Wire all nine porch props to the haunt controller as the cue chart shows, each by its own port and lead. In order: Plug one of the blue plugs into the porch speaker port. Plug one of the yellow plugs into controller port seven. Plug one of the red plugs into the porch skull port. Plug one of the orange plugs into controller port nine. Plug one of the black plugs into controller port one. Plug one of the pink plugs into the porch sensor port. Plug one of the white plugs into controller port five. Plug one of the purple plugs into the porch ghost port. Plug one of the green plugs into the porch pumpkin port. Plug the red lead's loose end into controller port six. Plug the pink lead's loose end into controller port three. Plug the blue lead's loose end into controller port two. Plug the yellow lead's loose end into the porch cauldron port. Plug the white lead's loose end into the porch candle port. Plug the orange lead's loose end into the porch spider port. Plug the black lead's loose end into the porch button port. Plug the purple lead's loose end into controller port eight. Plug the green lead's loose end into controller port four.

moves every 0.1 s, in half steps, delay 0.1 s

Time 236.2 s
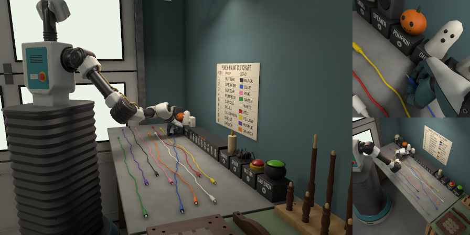C511 R491611649487597520581498559008t518530604i518562606m506543574r490540566l478539560e436555556

Ri500497502
Rt499503502i500498500m500500499
Rt501513498i502489495m500500497r500500497l501500498
Rt502522492i504481489m500500497
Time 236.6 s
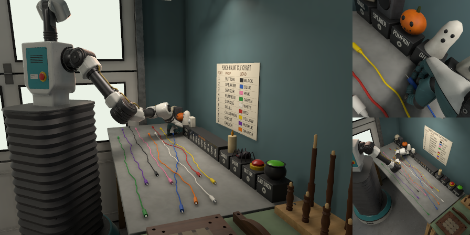C511 R491611649487597520581498559006t518530603i518559606m506543574r490540566l478539560e436555556

R497518495t502521491i504482489m500500497r500500497l501500497
R498506497t502521492i504482490m500500497r500500497
R498494497t502521491m500500497l500500497
R498484497t502520490i504481488m500500497r500500497
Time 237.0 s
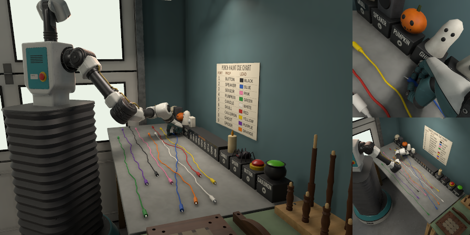C511 R491611648487597520581499559000t519536603i519556605m506543570r490540562l479539557e435555556

R498470497t503520488i505480486m500500497r500500497l500501498
R496452500t503518488i504481486m500500497l500501498
R496444500t502514491i503484489m500500497r500501497l500501498
R497446502t502510494i503488492m500500497l500501498
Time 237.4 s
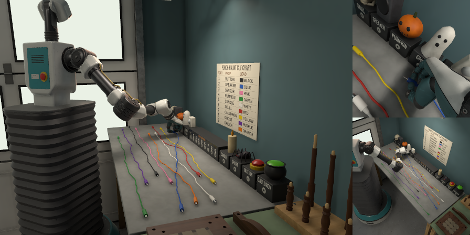C511 R491605648486597520581500559000t518536604i519556606m506543565r491540559l479540553e439551553

R498460501t501506497i501491495m500501497r499501497l500501498
hold
Rm500502499r499501499l500501499
hold
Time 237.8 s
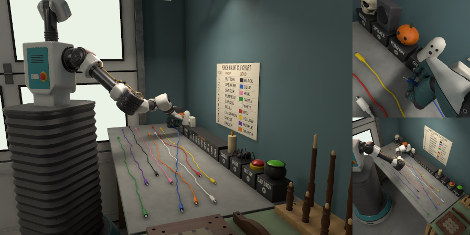C511 R491599648486597520581500559000t518536605i519556607m506545562r490542556l478542551e444544550

hold
R493496511500510504500t502505497i502492495r500501500
R487498524503524510500t501504498i501494496
R482498536505534513500t501503499
R482500536505538513500t501502499i501495497
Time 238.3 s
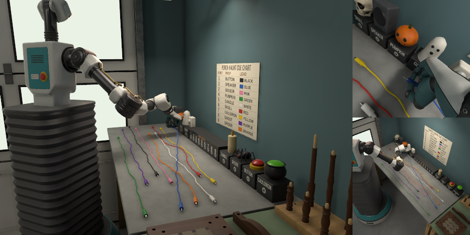C511 R489599651484596522586503551001t518535605i519557607m506546562r490543556l478542551e441547553

R482500536504538514500m500500501
R484500535504538514500i501496498
R484500535504540514500t500502499
R483500534504540514500
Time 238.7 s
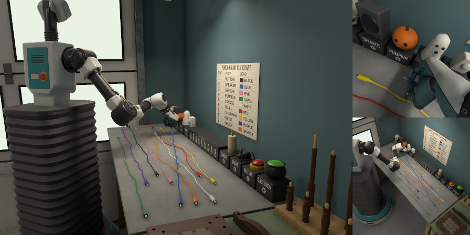C511 R486600658481594530596510527001t518535605i519557607m506546563r490543556l478542551e434559564

R482500532504540514500
R482498532505540513500t500501499
R484500531505538513500
R484500531505538513500i500496498
